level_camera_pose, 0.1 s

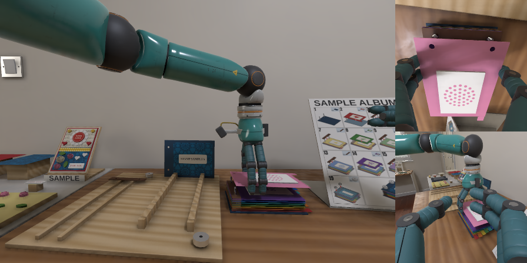R 323 -1 335, -92 0 40, 40 0 92, 25, tips 0 -22 145, 12 21 147, -12 21 147. L 131 150 471, 3 100 1, 4 -1 100, 109, tips 0 64 146, 12 -62 147, -12 -62 148. Base. Head 36 4. Camera 213, 0 8 100, 100 0 0
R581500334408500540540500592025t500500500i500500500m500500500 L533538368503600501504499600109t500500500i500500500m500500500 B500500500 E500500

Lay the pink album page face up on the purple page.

L531539368505600502504498600094t500468501i500523502m500524502
